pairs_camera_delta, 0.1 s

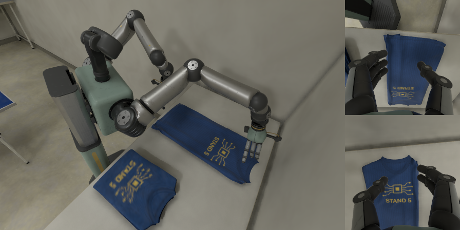R 408 169 854, 18 78 60, -57 58 -58, 66, tips 0 -43 145, 23 40 147, 0 41 147, -23 100 131. L -47 -82 1069, -6 67 74, 58 -58 57, 67, tips 0 43 145, 23 -41 146, 0 -41 146, -23 -41 146. Base. Camera 942, 7 -67 -74

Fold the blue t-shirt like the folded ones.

R: position x=-1 y=+4 z=+3 grip=-6 thumb thumb_x=+0 thumb_y=+4 thumb_z=+0 index index_x=+0 index_y=-4 index_z=+0 middle middle_x=+0 middle_y=-4 middle_z=+0 ring ring_x=+0 ring_y=+2 ring_z=-3 | L: position x=-1 y=+5 z=+2 grip=-7 thumb thumb_x=+0 thumb_y=-4 thumb_z=-1 index index_x=+0 index_y=+5 index_z=+0 middle middle_x=+0 middle_y=+4 middle_z=+0 ring ring_x=+0 ring_y=+4 ring_z=+0 | base forward=+0 left=+0 turn_left=+0.0
